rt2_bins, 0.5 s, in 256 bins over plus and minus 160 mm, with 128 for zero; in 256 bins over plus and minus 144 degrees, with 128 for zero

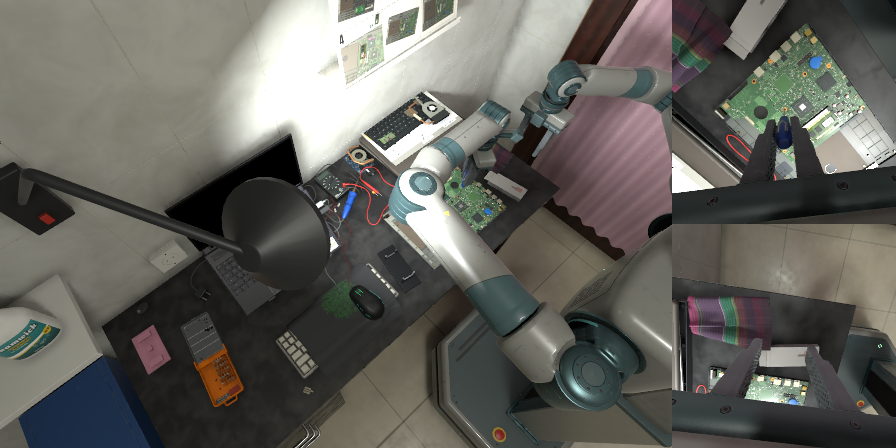R 497 -349 147, 0 0 -100, -100 1 0, 61. L 549 -139 118, -1 1 -100, -83 56 1, 19. Base. Camera 252 577 1131, 39 -27 -88, -65 -76 -5

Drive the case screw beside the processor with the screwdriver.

0 128 128 128 128 128 128 134 126 130 128 127 128 74 255 128 128 128
